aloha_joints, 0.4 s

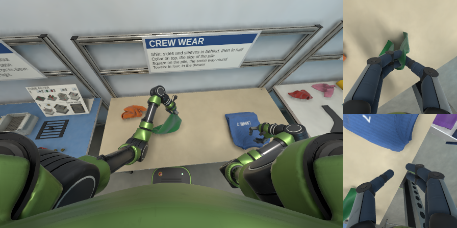R joints 61 8 104 43 -109 103, 347 -553 1087, 0 0 -100, -85 -53 0, 26, tips 0 -22 146, 12 21 147, -12 21 146. L joints -16 18 87 47 -107 78, 542 -13 1077, 12 -18 -98, -61 -79 7, 0, tips 0 10 144, 12 -3 146, -12 -2 145. Torso joints 839. Base. Head 0 60. Camera 100 -2 1828, 49 0 -87, 0 -100 0
[-0.282, 0.319, 1.520, 0.820, -1.860, 1.367, 0.00, 0.000, 0.010, 0.144, 0.012, -0.003, 0.146, -0.012, -0.002, 0.145, 1.066, 0.141, 1.823, 0.749, -1.898, 1.792, 0.20, 0.000, -0.022, 0.146, 0.012, 0.021, 0.147, -0.012, 0.021, 0.146, 0.839, 0.000, 0.000, 0.000, 0.001, 1.051]

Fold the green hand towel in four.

[-0.328, 0.254, 1.586, 0.688, -1.920, 1.081, 0.00, 0.000, -0.021, 0.123, 0.012, 0.021, 0.131, -0.012, 0.022, 0.131, 1.066, 0.141, 1.823, 0.749, -1.898, 1.792, 0.20, 0.000, -0.022, 0.146, 0.012, 0.021, 0.146, -0.012, 0.021, 0.146, 0.839, 0.000, 0.000, 0.000, 0.001, 1.051]
